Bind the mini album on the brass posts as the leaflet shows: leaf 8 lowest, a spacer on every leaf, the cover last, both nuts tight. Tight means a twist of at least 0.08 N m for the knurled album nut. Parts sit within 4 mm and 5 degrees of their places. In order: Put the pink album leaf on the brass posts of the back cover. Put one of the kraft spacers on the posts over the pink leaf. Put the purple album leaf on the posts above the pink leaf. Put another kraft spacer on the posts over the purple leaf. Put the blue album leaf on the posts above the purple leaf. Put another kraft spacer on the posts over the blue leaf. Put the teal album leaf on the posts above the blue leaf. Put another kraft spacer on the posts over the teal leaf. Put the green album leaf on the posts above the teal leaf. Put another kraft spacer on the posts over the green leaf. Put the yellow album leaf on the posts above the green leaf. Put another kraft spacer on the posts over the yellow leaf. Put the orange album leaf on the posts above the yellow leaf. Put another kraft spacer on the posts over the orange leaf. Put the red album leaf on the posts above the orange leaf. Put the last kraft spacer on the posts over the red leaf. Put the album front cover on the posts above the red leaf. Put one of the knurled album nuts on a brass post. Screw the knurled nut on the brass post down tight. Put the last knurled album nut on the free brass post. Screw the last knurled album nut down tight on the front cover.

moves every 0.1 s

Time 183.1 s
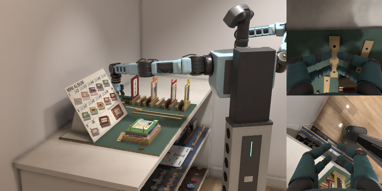C519 R642668850500600500530500405012t519486631i519514631m481514631r481485631e713603822 L453716833500600500539500592009t519513609i519487609m481487609r481513609e499647773

L516447497502511498500
L518440497501513498500
L520436497501514498500
L521435498501514497500
L524437501502515497500
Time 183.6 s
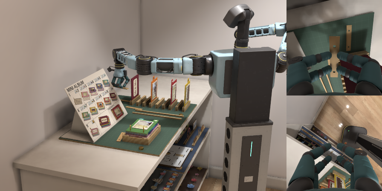C519 R642668850500600500530500405012t519486631i519514631m481514631r481485631e713603822 L460692833502600503556497583009t519513609i519487609m481487609r481513609e497640764

L527441505502517497500
L532453514502520496500
L538467522502521496500
L544482529502522496500
L548491532503523496500
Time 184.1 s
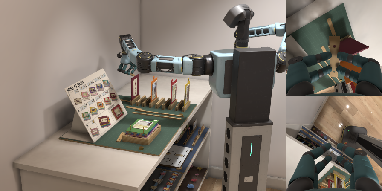C519 R642668850500600500530500405012t519486631i519514631m481514631r481485631e713603822 L473674839508600504576491564009t519513609i519487609m481487609r481513609e497637767

L553495530503523496500e505498518
L557495525503522496500
L559493518503520497500
L556494513503518497500
L543498508502514497500
